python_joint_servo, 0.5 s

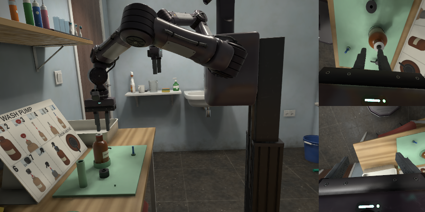R joints 161 38 -128 118 -79 51 157, 382 -186 362, 0 0 -100, 0 100 0, 110. L joints 115 31 -120 88 -74 21 66, 542 189 165, 0 0 -100, 98 21 0, 26. Torso joints 759. Base. Camera 165 951 415, 18 -96 -21, -98 -18 -5
right.servo_j([2.813, 0.663, -2.229, 2.065, -1.375, 0.895, 2.735])
right.gripper.move(0.110)
left.servo_j([2.002, 0.546, -2.100, 1.533, -1.288, 0.374, 1.152])
left.gripper.move(0.026)
torso.move(0.759)
base.move(0.000, 0.000, 0.000)

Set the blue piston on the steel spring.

right.servo_j([2.810, 0.662, -2.230, 2.063, -1.373, 0.893, 2.735])
left.servo_j([1.952, 0.510, -2.010, 1.808, -1.253, 0.263, 1.477])
